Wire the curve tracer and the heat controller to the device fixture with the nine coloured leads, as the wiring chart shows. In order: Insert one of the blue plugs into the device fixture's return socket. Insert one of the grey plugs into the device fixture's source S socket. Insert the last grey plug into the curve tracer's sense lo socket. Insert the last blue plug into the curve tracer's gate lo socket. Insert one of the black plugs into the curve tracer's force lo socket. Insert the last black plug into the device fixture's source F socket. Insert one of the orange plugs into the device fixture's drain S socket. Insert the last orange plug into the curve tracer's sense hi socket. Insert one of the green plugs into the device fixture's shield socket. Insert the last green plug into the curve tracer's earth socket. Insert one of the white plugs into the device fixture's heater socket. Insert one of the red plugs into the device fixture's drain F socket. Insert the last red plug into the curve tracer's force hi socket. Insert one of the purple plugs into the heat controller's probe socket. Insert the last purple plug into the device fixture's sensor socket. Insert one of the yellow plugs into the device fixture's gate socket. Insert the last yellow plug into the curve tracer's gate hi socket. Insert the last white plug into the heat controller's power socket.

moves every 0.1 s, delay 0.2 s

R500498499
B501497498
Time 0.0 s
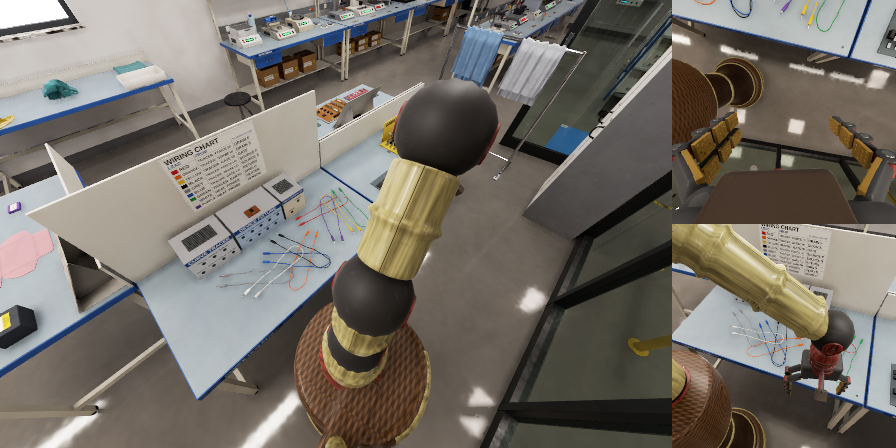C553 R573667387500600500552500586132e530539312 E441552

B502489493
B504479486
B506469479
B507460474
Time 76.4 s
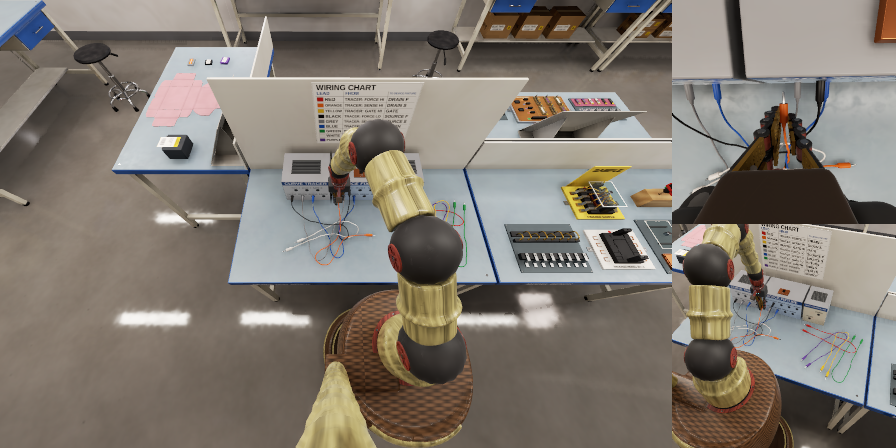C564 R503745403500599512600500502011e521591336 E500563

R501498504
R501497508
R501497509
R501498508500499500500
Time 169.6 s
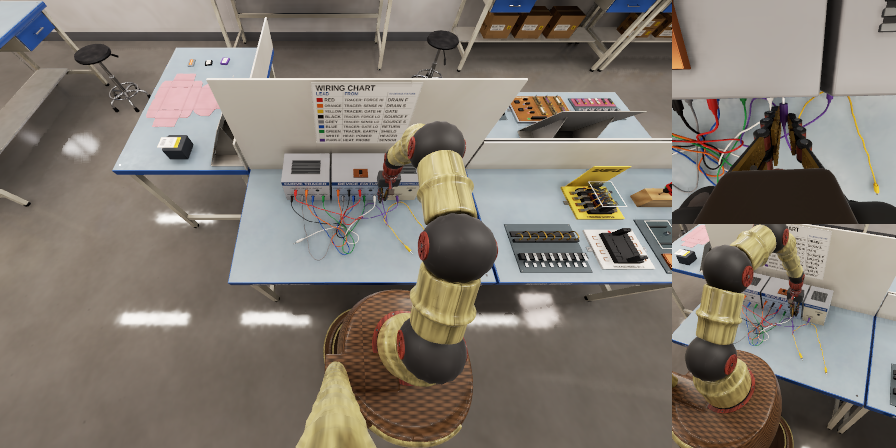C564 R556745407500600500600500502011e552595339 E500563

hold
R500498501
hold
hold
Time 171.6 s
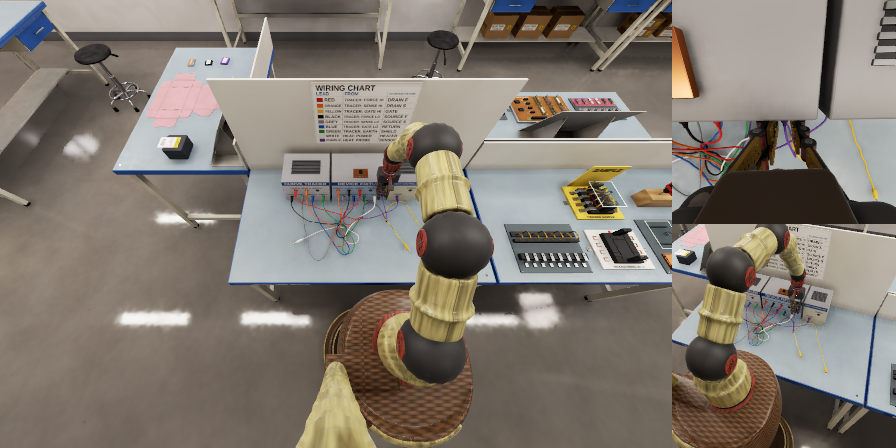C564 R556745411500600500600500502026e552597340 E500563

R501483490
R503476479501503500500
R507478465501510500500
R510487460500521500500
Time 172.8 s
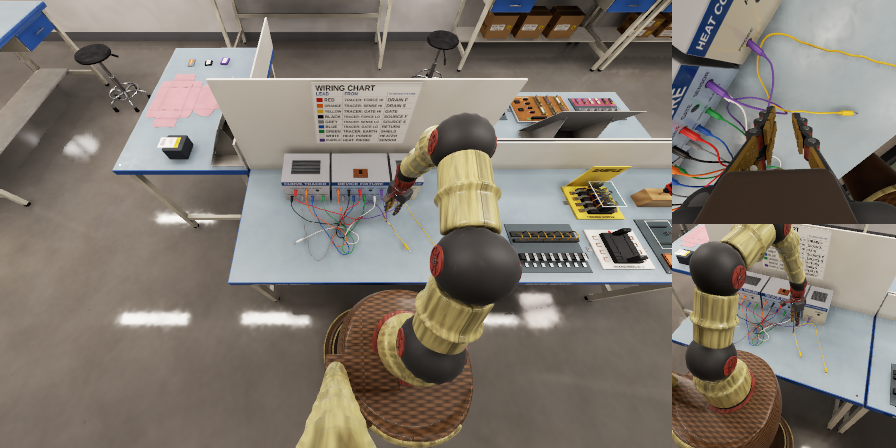C564 R566740383500600500552500415026e558581327 E500563

R514506476500543500500
R514506476500544501500
R513506475500544501500
R513506475500543500500
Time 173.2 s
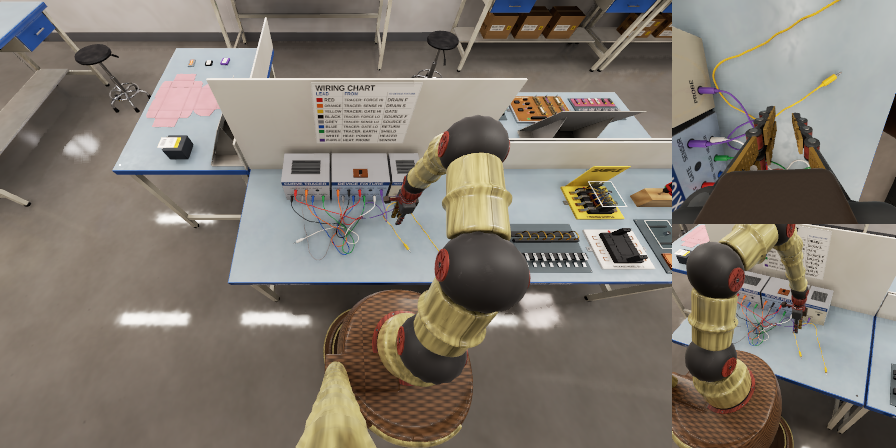C564 R571742374500600500489500401026e563580325 E500563

R513507475499543500500
R514508475499541500500
R514509474500535500500
R512510476500524499500
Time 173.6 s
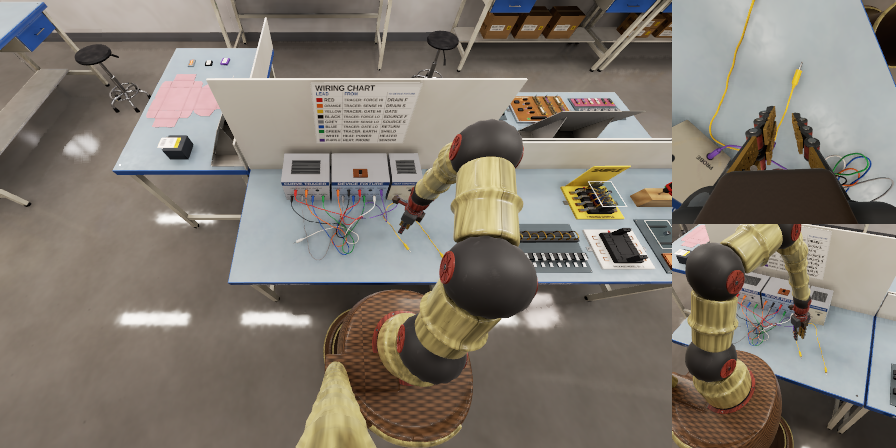C564 R577746363500600500431500428026e568581323 E500563

R509509481500511499500
R506506490500503500500
R502502495
hold
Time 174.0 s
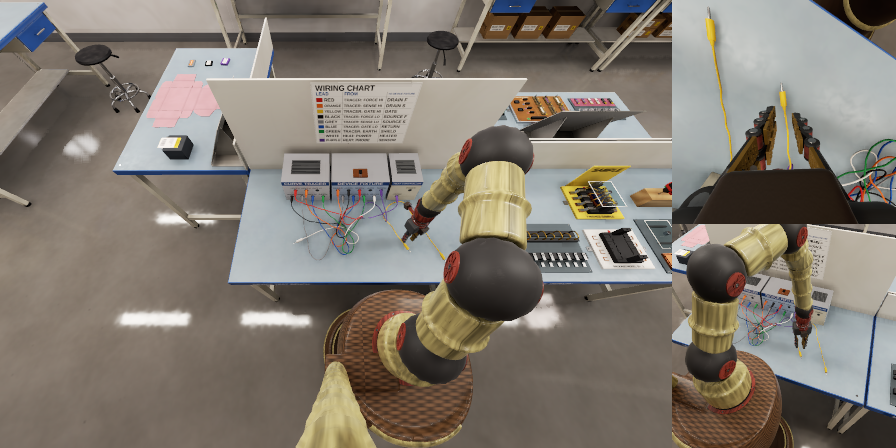C564 R582750355500600500413500451026e571583322 E500563

hold
hold
hold
R499499499
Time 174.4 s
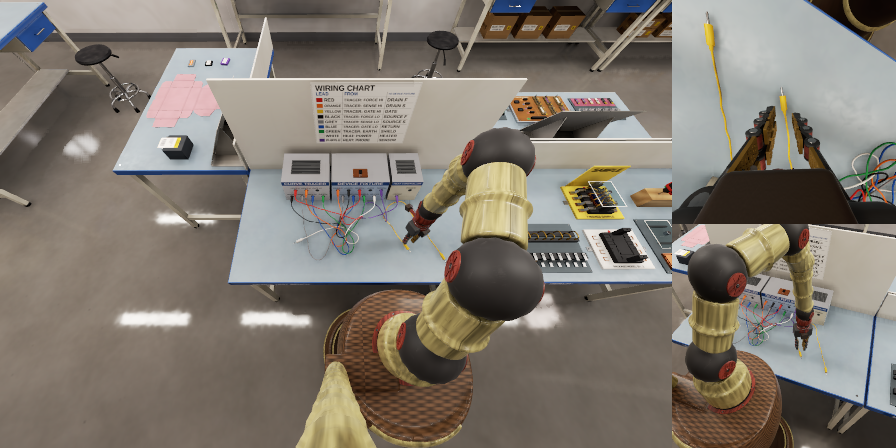C564 R582751354500600500413500451026e572583321 E500563

hold
R499498499
hold
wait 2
R499508498500498500495
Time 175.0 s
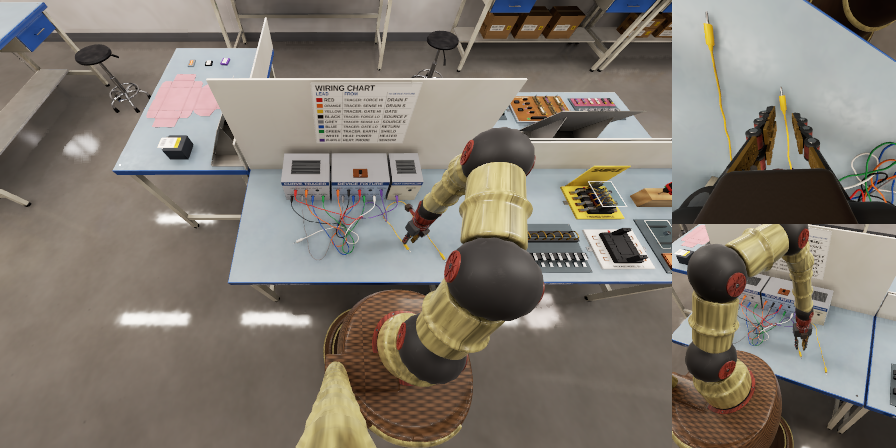C564 R582751354500600500413500451026e571583321 E500563

R499519498500496500500
R500527498500495500500
R500528500501494500500
R500523499
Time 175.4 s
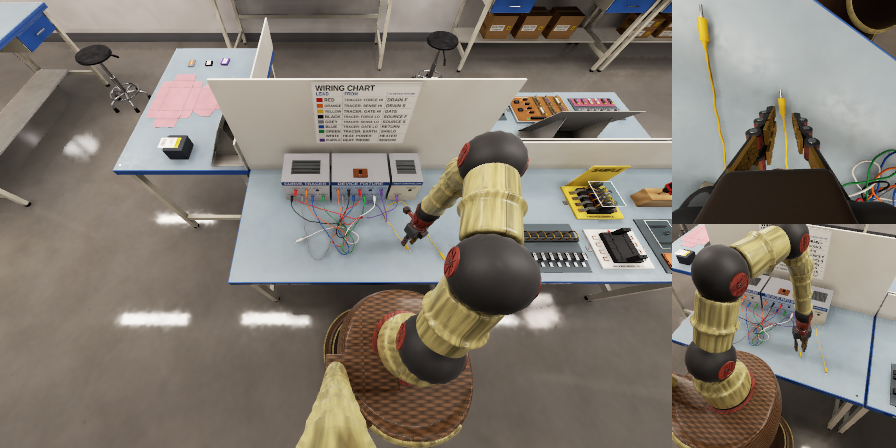C564 R582758354500600499415499447026e572589325 E500563

R500515498501499499500
R500506498
hold
R499501499500500500479
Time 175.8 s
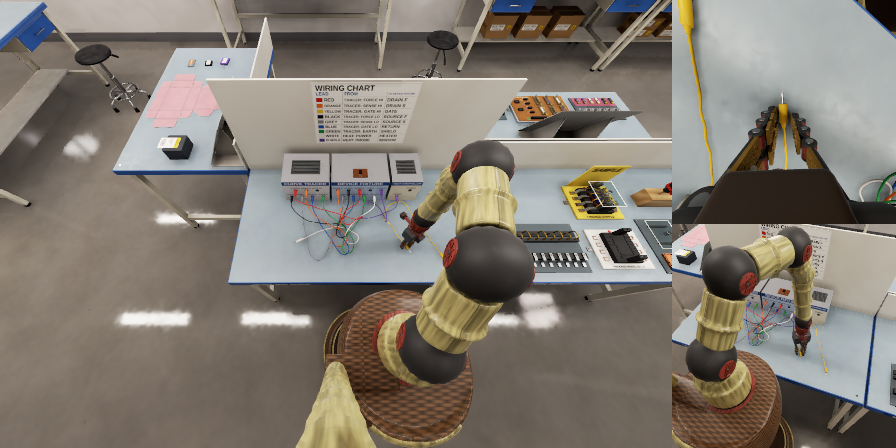C564 R582766354500600500417500444021e573596327 E500563

hold
hold
hold
hold
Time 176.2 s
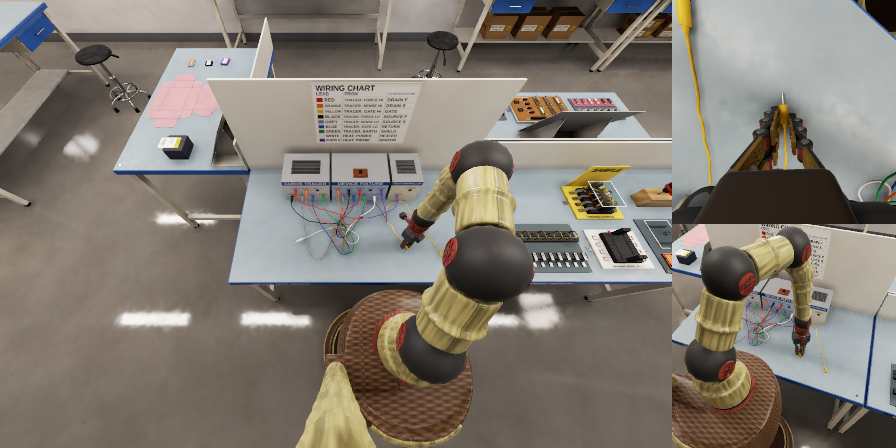C564 R582766354500600500417500444012e573596328 E500563

hold
hold
hold
hold
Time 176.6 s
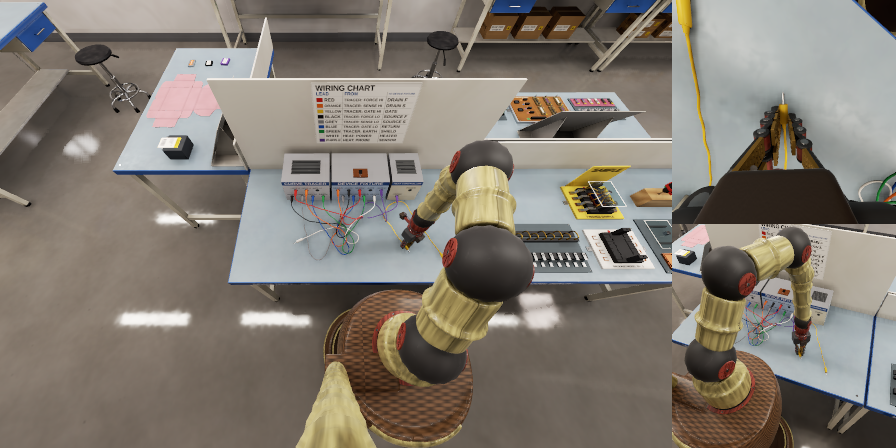C564 R582766354500600500417500444011e573596328 E500563

hold
R500489500
R499477501500498500500
R495465504500489500500
R490460507499478499500
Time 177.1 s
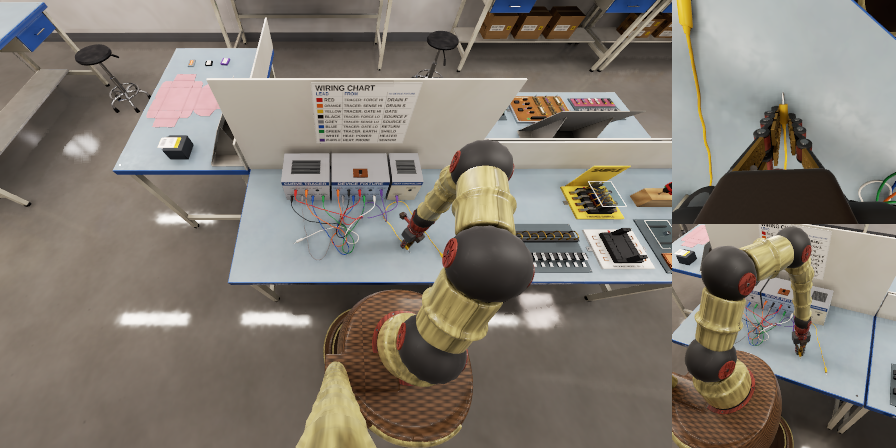C564 R581763354500600500417500444011e572592326 E500563

R487462511498468499500
R486470513498462498500
R484476516498460498500
R482479517498460498500
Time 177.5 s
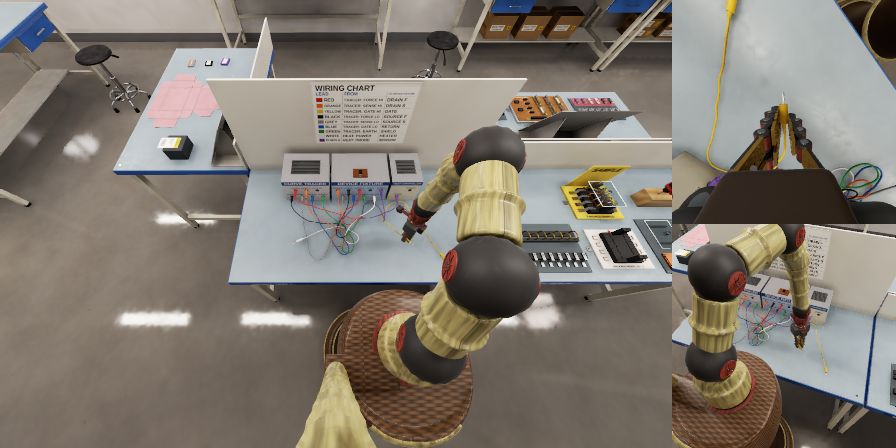C564 R577748358502600500443501418011e566580323 E500563

R480483518499460498500
R478487519500460498500
R477491519500460498500
R477493521501460498500
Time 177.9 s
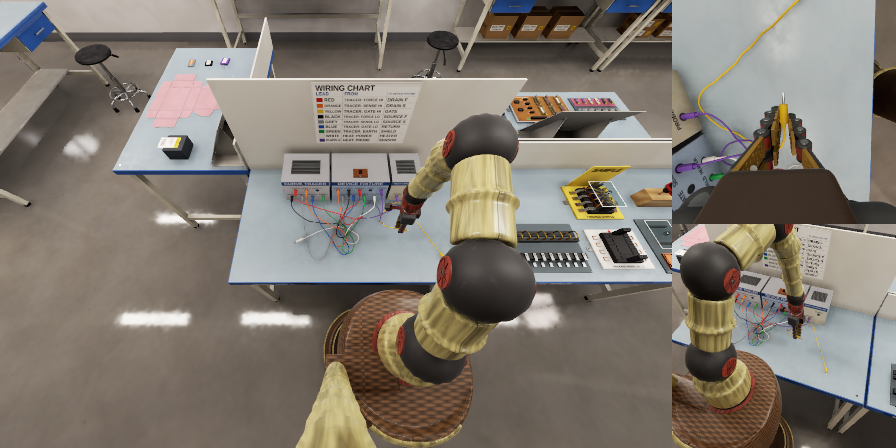C564 R570740366506600500500500400011e558576323 E500563

R477495521501460499500
R476496521502460499500
R476497521502460499500
R477498521502460499500
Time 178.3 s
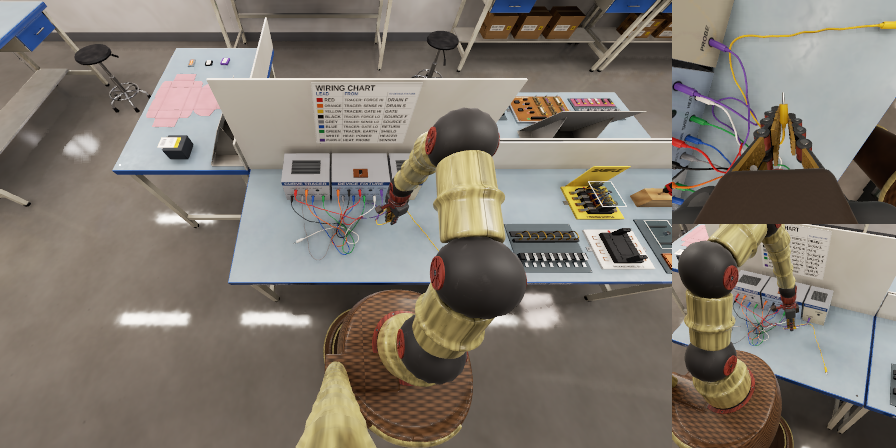C564 R560738375508600505557500418011e551575325 E500563

R477498521502460499500
R477500521502460499500
R477504525503464500500
R480509530502470501500
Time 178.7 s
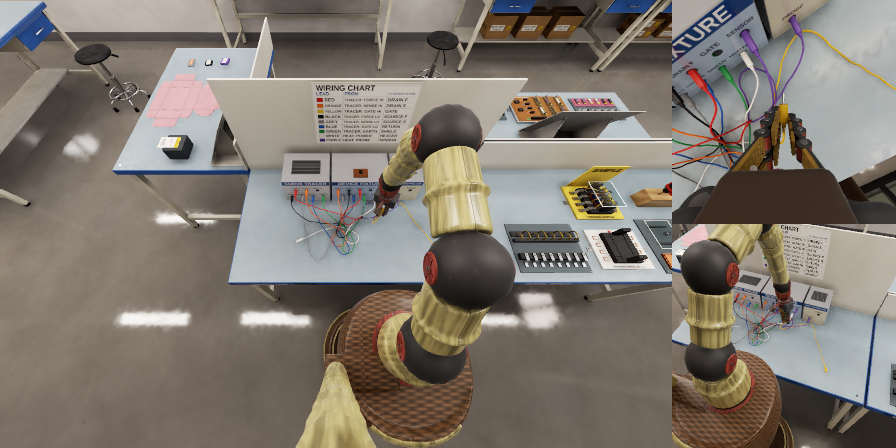C564 R549738384505599511594499465011e546577329 E500563

R488514531501482501500
R497517530501493501500
R501512523
R502504515
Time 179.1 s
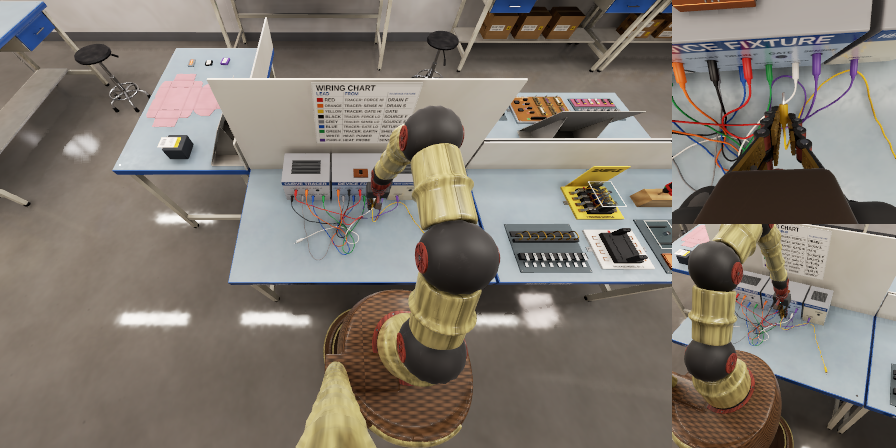C564 R542743398500599513600500501011e544586336 E500563

R501498507
R501498500
hold
hold
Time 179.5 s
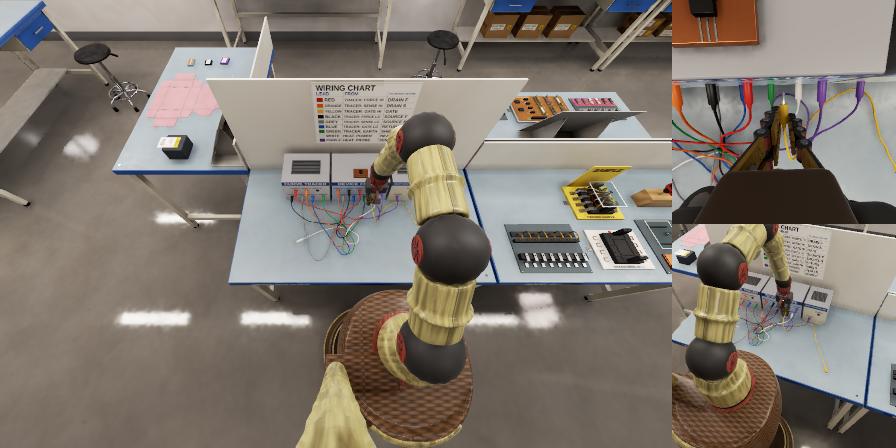C564 R542746403500599514600500501011e544588337 E500563

hold
hold
R502499499
hold
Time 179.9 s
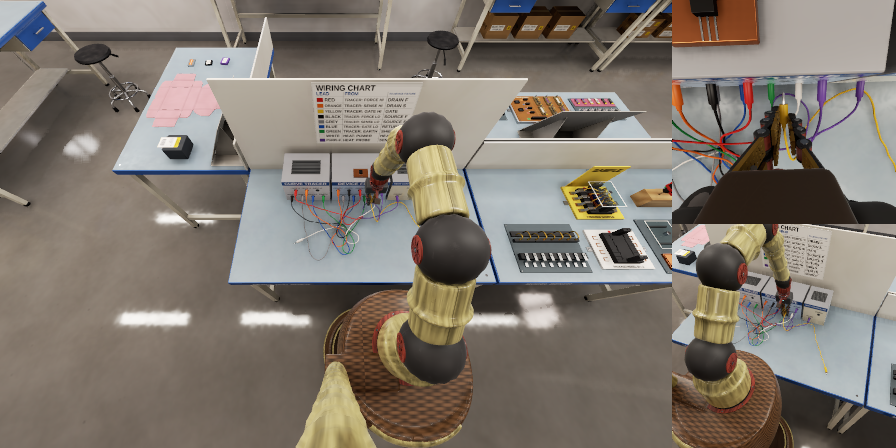C564 R542746403500599514600500501011e544588338 E500563

R502498499
hold
hold
hold
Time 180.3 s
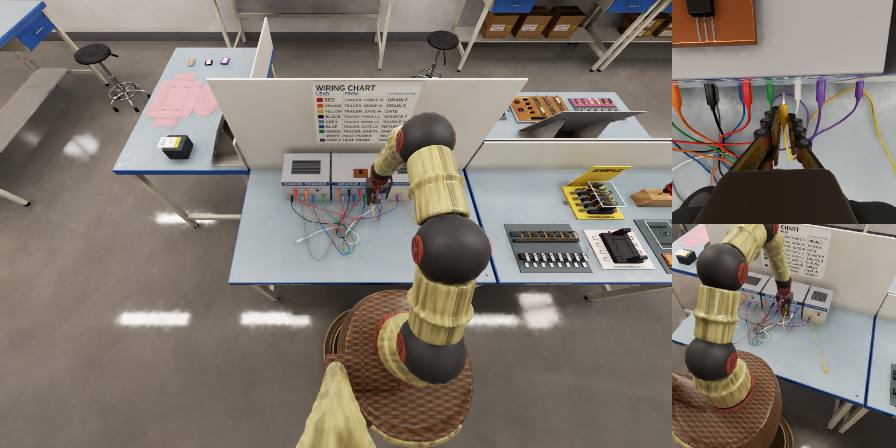C564 R543746403500599514600500501011e544588338 E500563

R501497503500499500500
R501496507500498500500
R501497509
R501498508
R501498506
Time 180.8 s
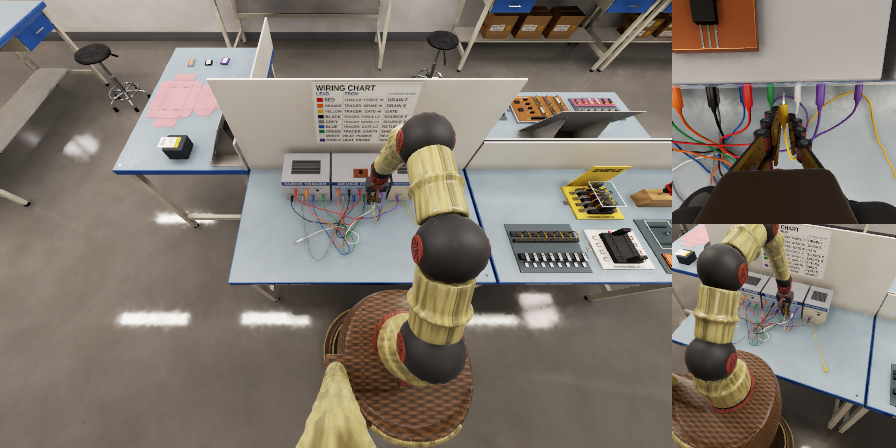C564 R543745406500599514600500503011e545589338 E500563

R501498505
R501498504
hold
hold
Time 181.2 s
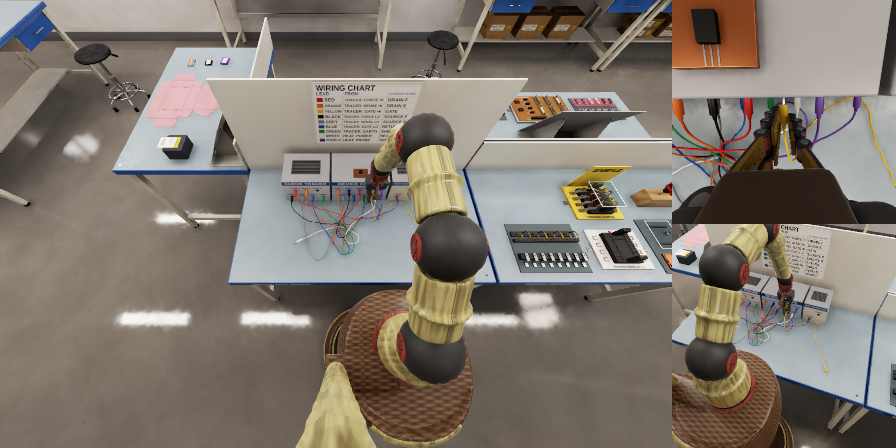C564 R543746408500599514600500503011e544590339 E500563

hold
R500497506
R500496512
R500495515
R500494514
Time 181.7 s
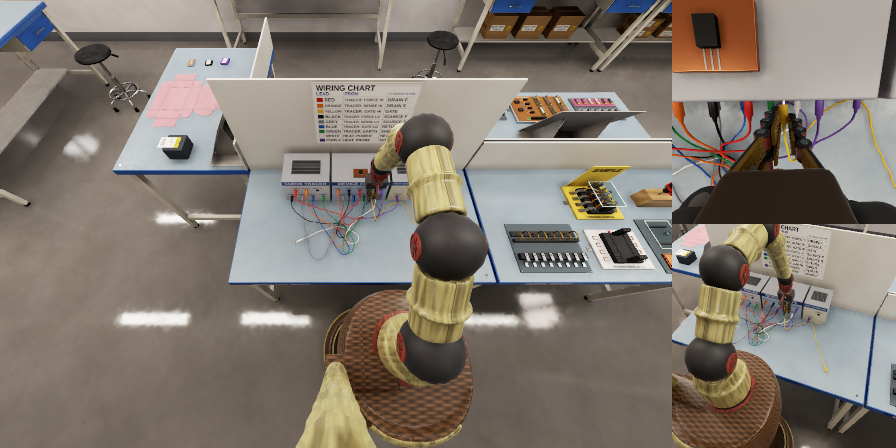C564 R543745410500599513600500502011e544591341 E500563

R500496508
R500499500
R500499498
hold
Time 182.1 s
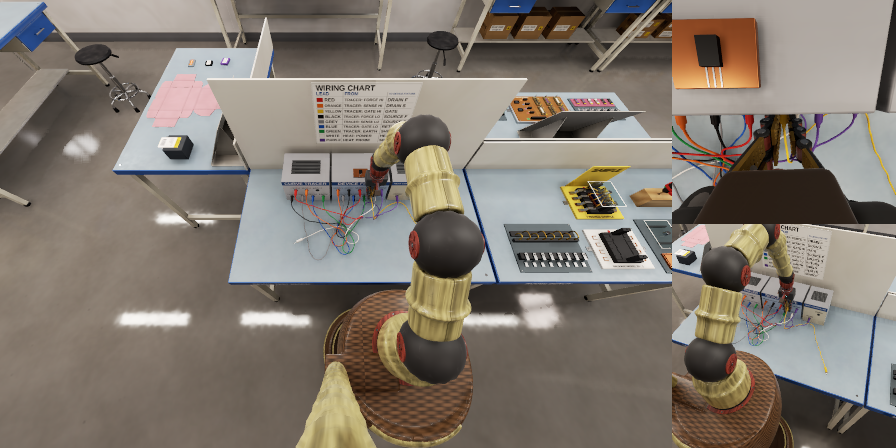C564 R543745412500599513600500503011e544592341 E500563

hold
R500498498500500500515
hold
hold
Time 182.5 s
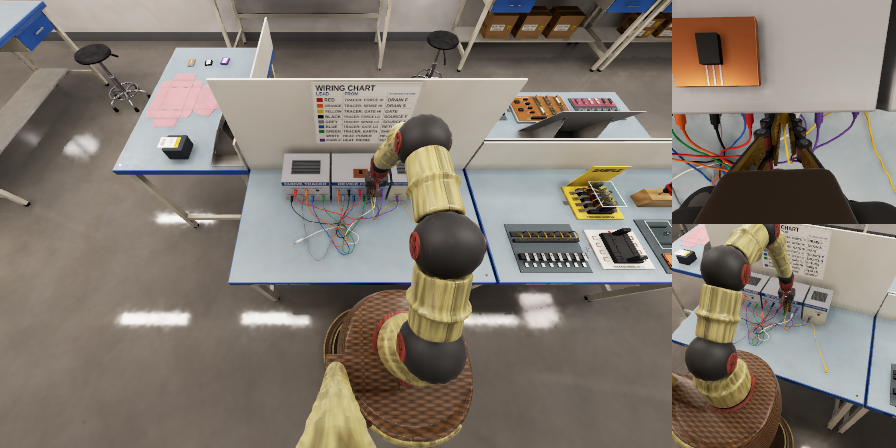C564 R543746411500599514600500503011e544591340 E500563

hold
hold
hold
R501493496
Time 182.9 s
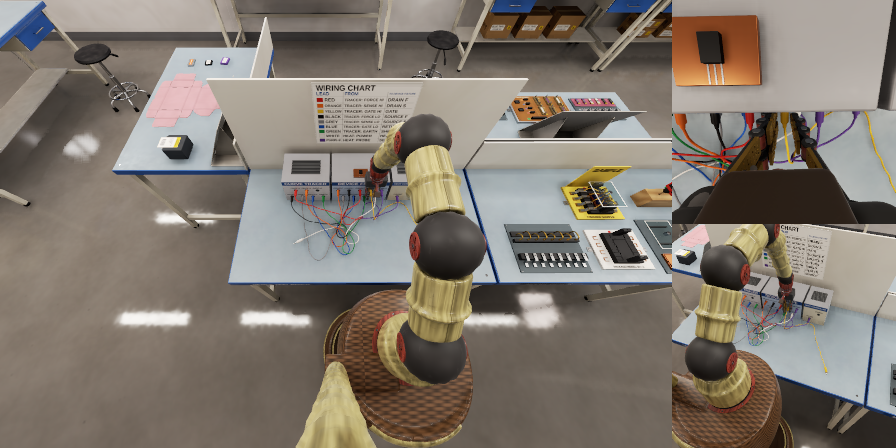C564 R542745411500599514600500503026e544591340 E500563

R501483491
R505477480501501500500
R513478466500504500500
R523485460499512500500
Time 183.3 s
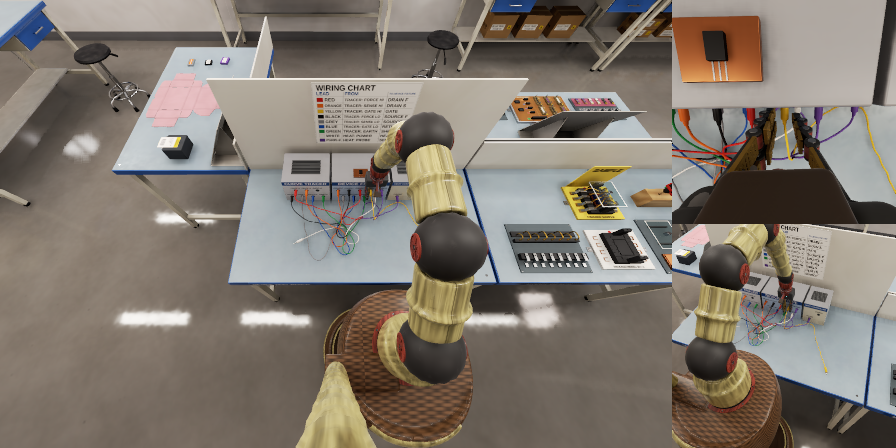C564 R543741408500599514600500502026e545585336 E500563

R532494464498524500500
R536502468498533501500
R537504473498538501500
R536504474497539501500
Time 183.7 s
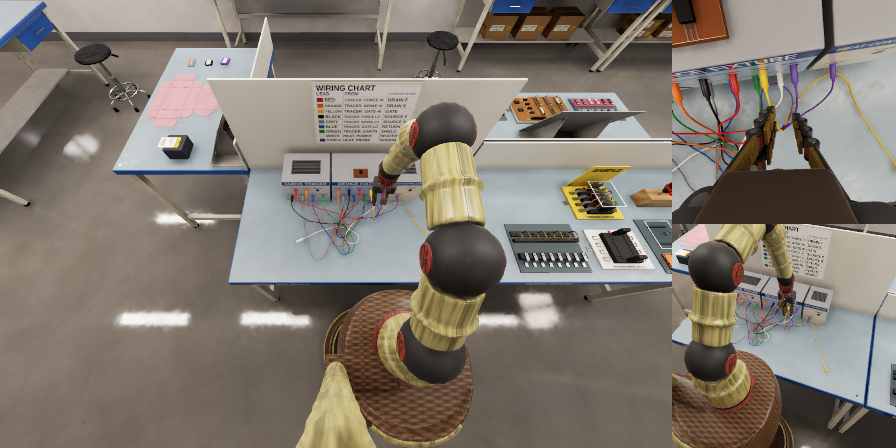C564 R553737394503599513597500477026e551578331 E500563

R535504473497539501500
R535504473498540501500
R535504473499540501500
R535503474499539501500
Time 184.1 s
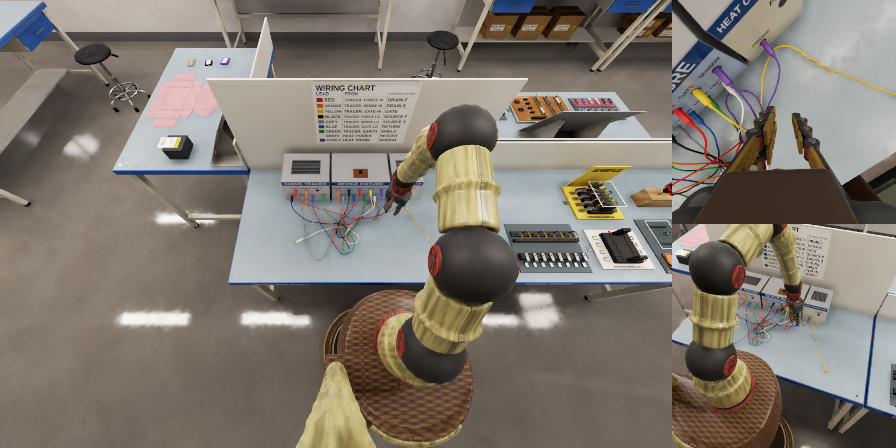C564 R568739382507600507569501427026e558578328 E500563

R535504474499539502500
R535504474499539502500
R534504473499539502500
R534504474500539501500
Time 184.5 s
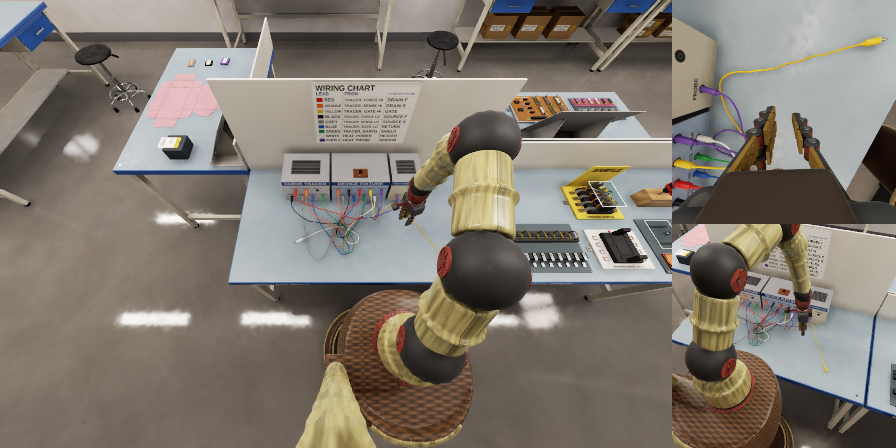C564 R583741372506600502516501401026e568579325 E500563

R534504475500539501500
R534504474500539502500
R534503474501539501500
R534504474501539501500
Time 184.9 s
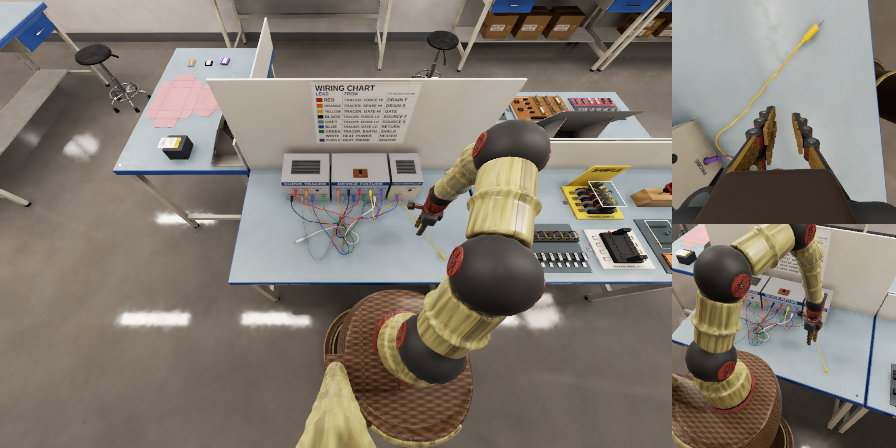C564 R597744361503600499458500409026e580580320 E500563

R534505474501538501500
R534507473501532500500
R533507474501523500500
R527508479501514500500
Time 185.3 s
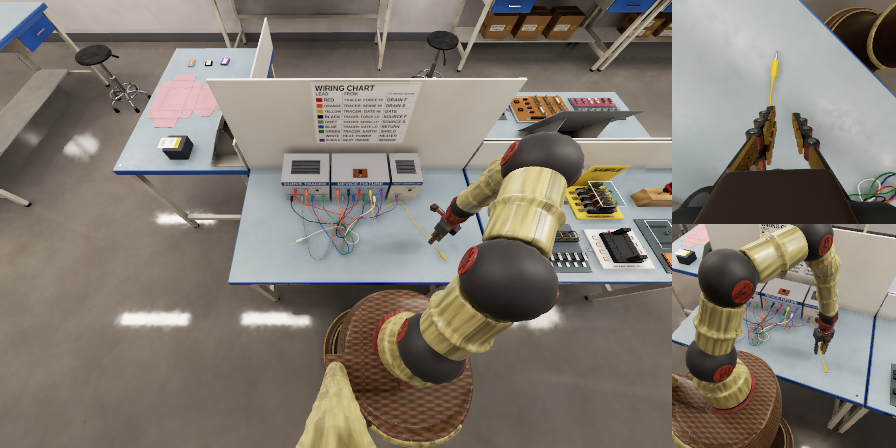C564 R612747350500600499415499447026e591582314 E500563

R518508486500506499500
R508506492
R502501497
hold
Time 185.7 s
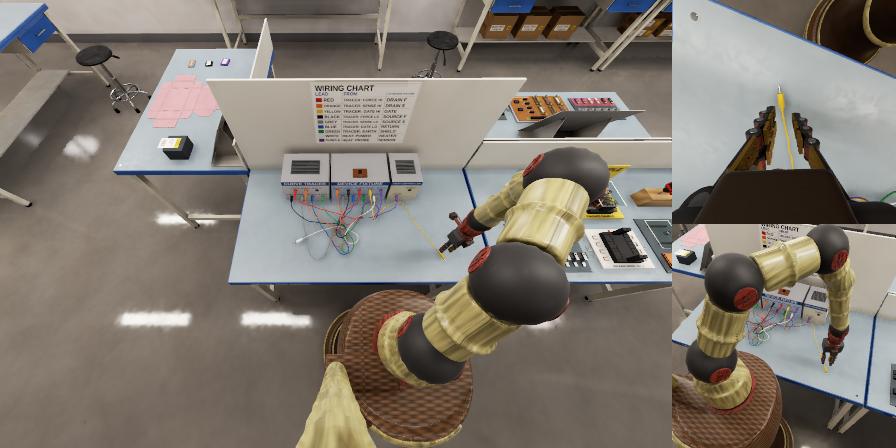C563 R622751343499600500407499463026e598585312 E500563

hold
hold
hold
hold
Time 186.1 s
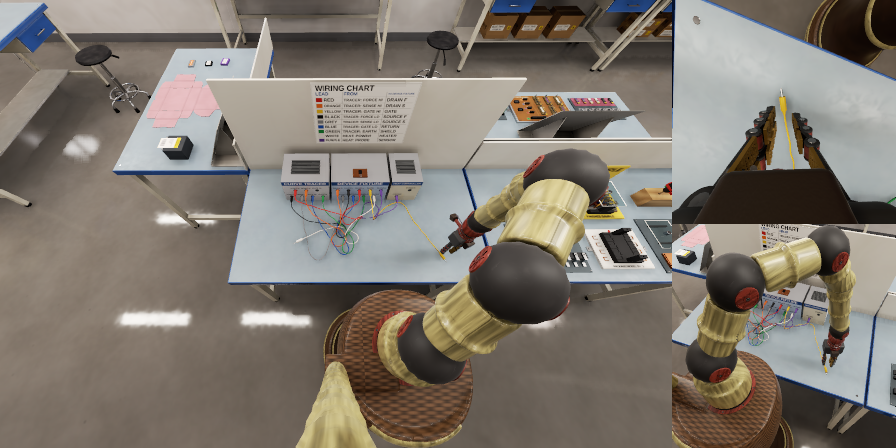C564 R623751342500600500407500463026e598585311 E500563

R498498499
R497498499
hold
hold
hold
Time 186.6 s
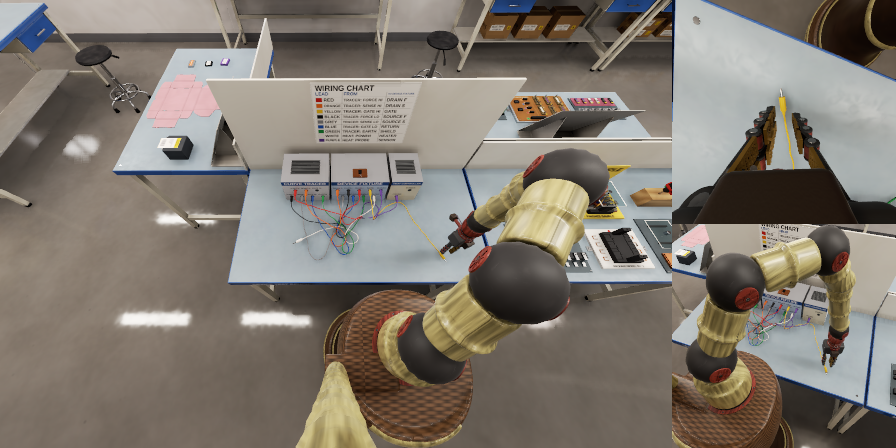C564 R622751342500600500407500462026e598585311 E500563

R500508500500498500495
R499518500500496500500
R498526500500495500500
R499528501501495499500
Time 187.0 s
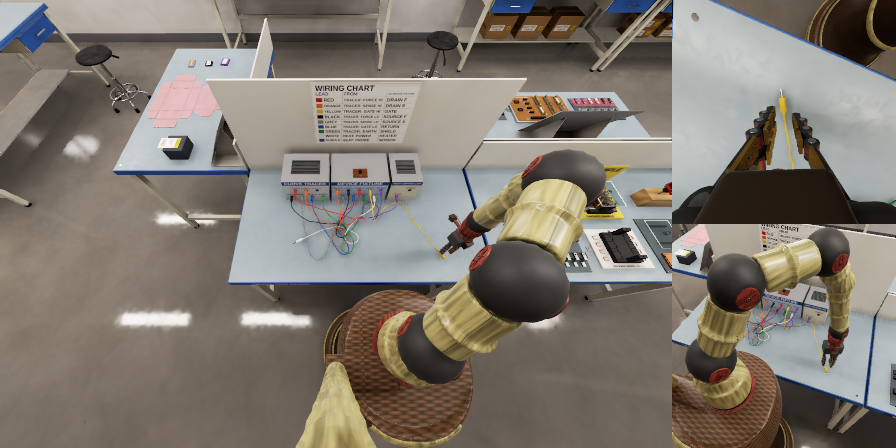C563 R622755342500600500408499460026e599589313 E500563

R499524500
R499515499
R499506499
R499501498500500500500
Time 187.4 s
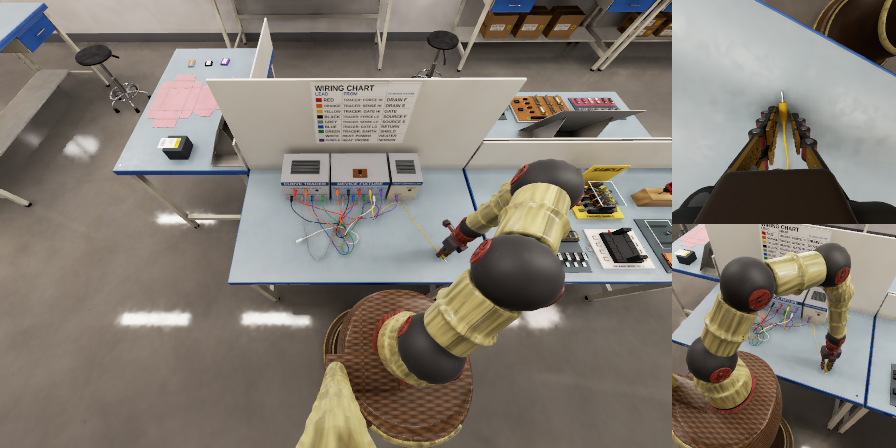C564 R622766343500600500410500456021e601597316 E500563

R499501498500500500479
hold
hold
hold
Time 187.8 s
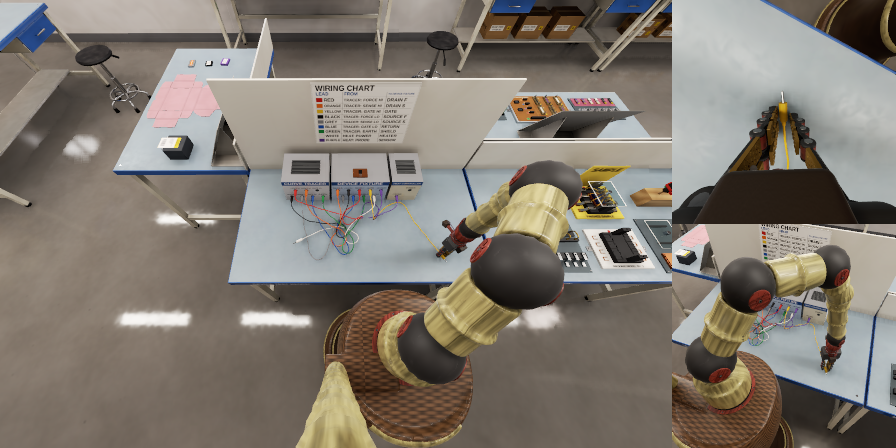C564 R623766343500600500410500456012e602598316 E500563

hold
hold
hold
hold
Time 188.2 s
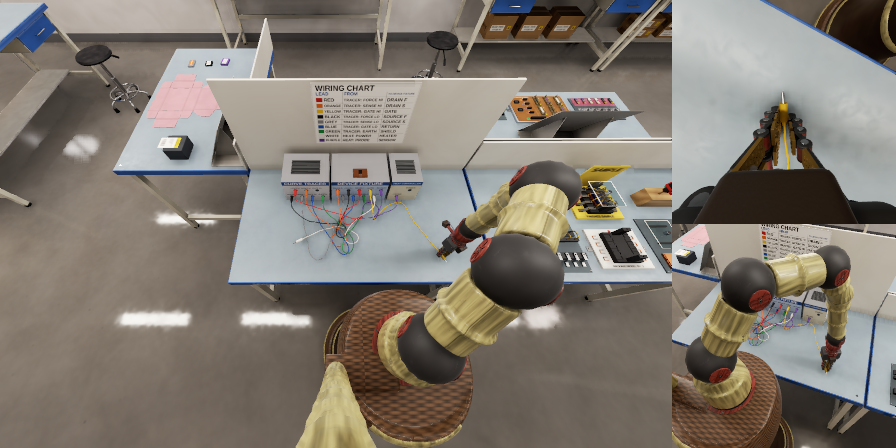C564 R623766343500600500410500456011e602598316 E500563

hold
hold
R497488499
R492476501
R479468506500496500500
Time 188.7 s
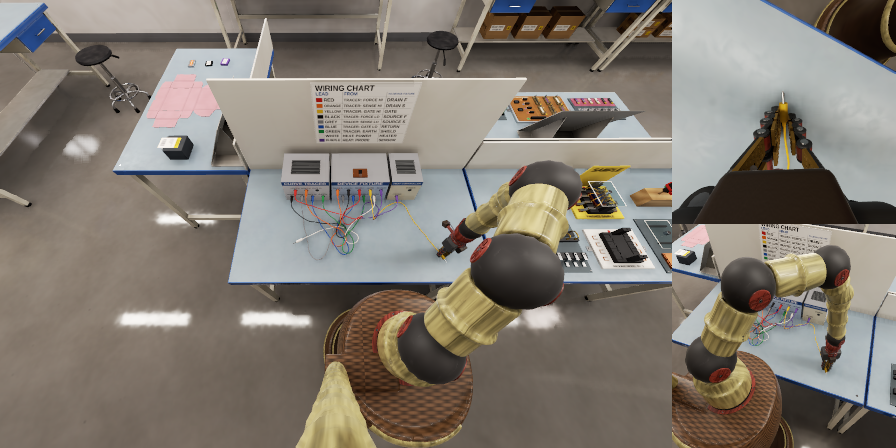C564 R623766343500600500410500456011e601597316 E500563

R464467510500492500500
R455472514500486500500
R452479516499480501500
R452484516499475501500
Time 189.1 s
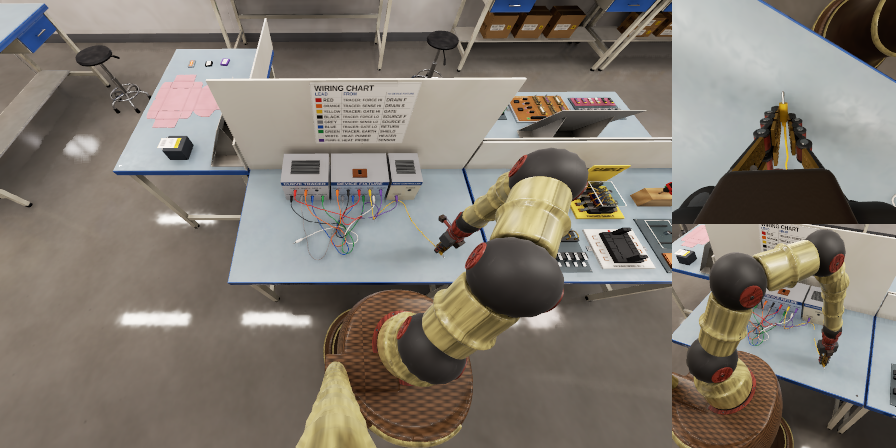C564 R612753346501600501414501449011e589585316 E500563

R453485517500472501500
R451486515500471501500
R451485515500470501500
R451486515500470501500
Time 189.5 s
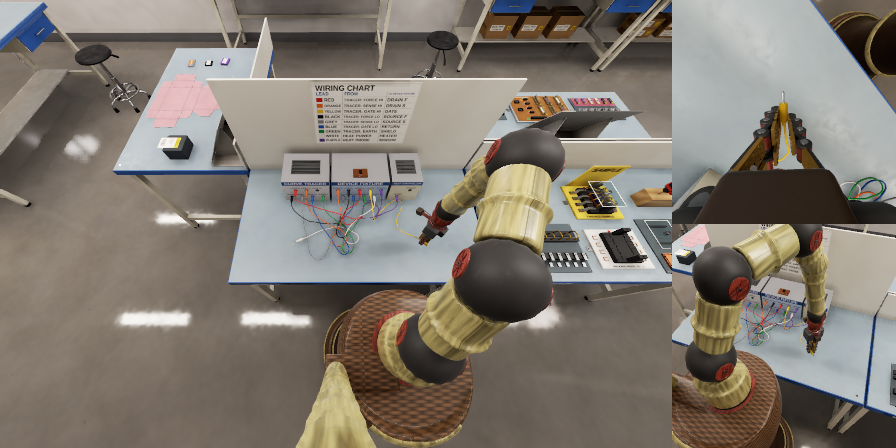C564 R592747353501600500440501420011e575579319 E500563

R451487516500471501500
R450489516500471501500
R450490516500470501500
R451491516500470501500
